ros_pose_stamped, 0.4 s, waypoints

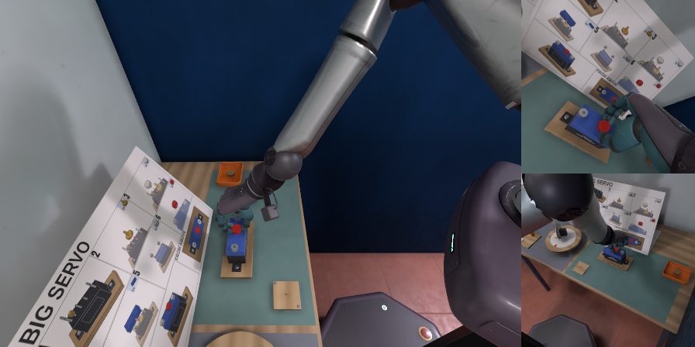R 534 148 92, 0 0 -100, 80 60 0, 20, tips 15 29 125, 24 65 126, 6 63 125, -10 40 65, -21 39 59. Base. Camera 257 384 616, 46 -57 -69, -79 -61 -3
pose: {position: {x: 0.5337, y: 0.1480, z: 0.0920}, orientation: {x: -0.449, y: -0.894, z: 0.001, w: 0.001}}
gripper: {position: 0.0201}
thumb: {thumb_x: 0.0152, thumb_y: 0.0291, thumb_z: 0.1245}
index: {index_x: 0.0238, index_y: 0.0650, index_z: 0.1256}
middle: {middle_x: 0.0060, middle_y: 0.0634, middle_z: 0.1253}
ring: {ring_x: -0.0100, ring_y: 0.0398, ring_z: 0.0650}
little: {little_x: -0.0212, little_y: 0.0392, little_z: 0.0588}
base: {forward: 0.0000, left: 0.0000, turn_left: 0.000}

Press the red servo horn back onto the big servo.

pose: {position: {x: 0.5346, y: 0.1484, z: 0.0940}, orientation: {x: -0.452, y: -0.892, z: 0.004, w: 0.002}}
gripper: {position: 0.0051}
thumb: {thumb_x: 0.0162, thumb_y: 0.0391, thumb_z: 0.1225}
index: {index_x: 0.0228, index_y: 0.0600, index_z: 0.1246}
middle: {middle_x: 0.0060, middle_y: 0.0584, middle_z: 0.1243}
ring: {ring_x: -0.0100, ring_y: 0.0398, ring_z: 0.0604}
little: {little_x: -0.0201, little_y: 0.0393, little_z: 0.0544}
base: {forward: -0.0004, left: -0.0001, turn_left: 0.000}
